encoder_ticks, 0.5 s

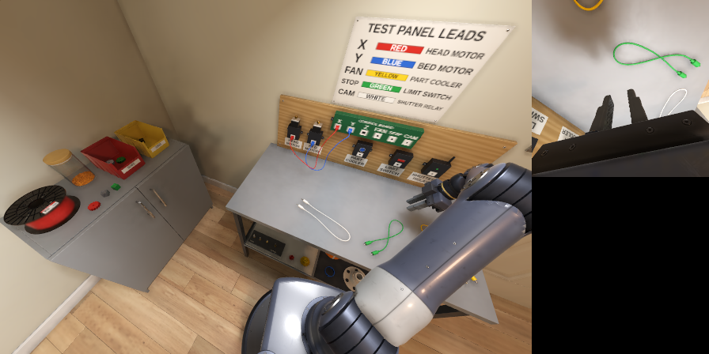R joints 39 58 53 19 79 57, 537 -300 926, 7 35 -93, -98 20 0, 26. Torso joints 514. Base. Camera 17 171 1537, 64 16 -75, 25 -97 0
2497,2710,2656,2263,2948,2694,26,514,0,0,2048

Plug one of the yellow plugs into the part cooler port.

2542,2746,2608,1993,2961,2988,26,514,0,0,2048
